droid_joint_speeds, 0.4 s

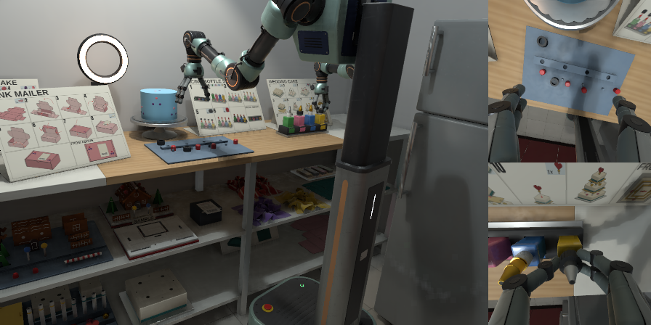R joints 27 41 57 33 -94 77, 484 -586 124, -7 -3 -100, -14 -99 4, 22, tips 0 -20 144, 12 18 146, -12 19 146. L joints 38 -6 78 -5 -116 91, 589 195 220, 0 0 -100, 0 -100 0, 126, tips 0 75 145, 12 -74 147, -12 -74 147. Torso joints 891. Base. Camera -655 1099 466, 68 -66 -32, -69 -73 6

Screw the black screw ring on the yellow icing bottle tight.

[0.13, 0.01, -0.23, 0.10, 0.00, 1.95, 0.94, 0.000, 0.000, 0.000, 0.000, 0.000, 0.000, 0.000, 0.000, 0.000, 0.00, 0.00, 0.00, 0.00, 0.00, 0.00, 0.00, 0.000, 0.000, 0.000, 0.000, 0.000, 0.000, 0.000, 0.000, 0.000, 0.000, 0.000, 0.000, 0.000]
